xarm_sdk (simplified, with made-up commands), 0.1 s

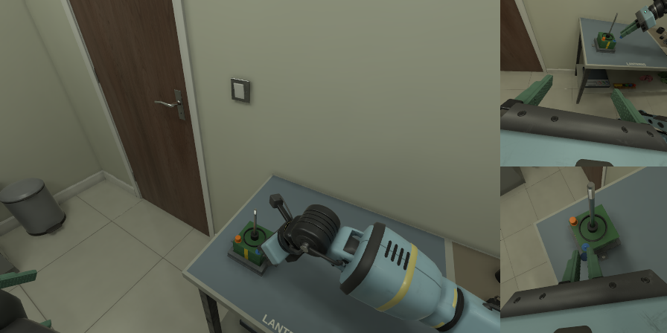R 490 102 117, 27 50 -82, 88 -48 0, 14. L 201 447 199, 76 -37 -53, -45 -89 -4, 110. Base. Camera 136 27 627, 77 25 -58, 31 -95 0
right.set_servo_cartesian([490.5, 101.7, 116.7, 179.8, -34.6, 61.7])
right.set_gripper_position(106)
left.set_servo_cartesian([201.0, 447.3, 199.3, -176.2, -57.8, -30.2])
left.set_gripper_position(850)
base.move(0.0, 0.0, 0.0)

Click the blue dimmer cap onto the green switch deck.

right.set_servo_cartesian([493.2, 106.3, 113.7, 179.8, -34.5, 61.7])
right.set_gripper_position(55)
left.set_servo_cartesian([201.0, 447.5, 199.2, -176.2, -57.8, -30.1])
base.move(0.0, 0.1, 0.0)
